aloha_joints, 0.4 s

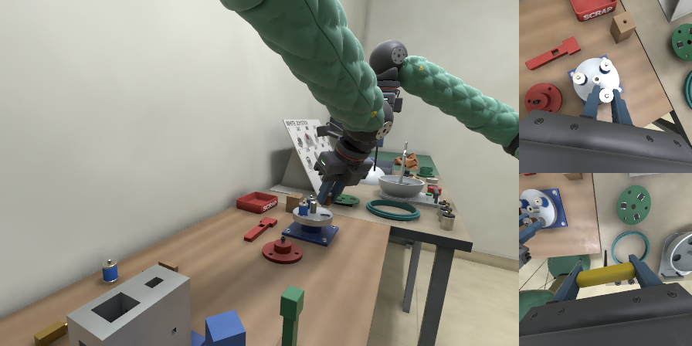R joints -36 95 66 124 -69 112 -148, 502 -502 222, -1 0 -100, 19 -98 0, 79. L joints 123 1 -106 111 -93 57 79, 570 -312 96, 38 -27 -88, -59 -81 0, 21. Torso joints 454. Camera 393 293 283, 50 -84 -22, -85 -52 4
[2.145, 0.013, -1.844, 1.940, -1.618, 0.998, 1.374, 0.19, -0.632, 1.661, 1.150, 2.165, -1.205, 1.952, -2.592, 0.72, 0.454]

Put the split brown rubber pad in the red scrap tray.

[2.138, 0.025, -1.810, 1.821, -1.525, 1.019, 1.185, 0.00, -0.633, 1.661, 1.149, 2.163, -1.206, 1.951, -2.593, 0.63, 0.455]
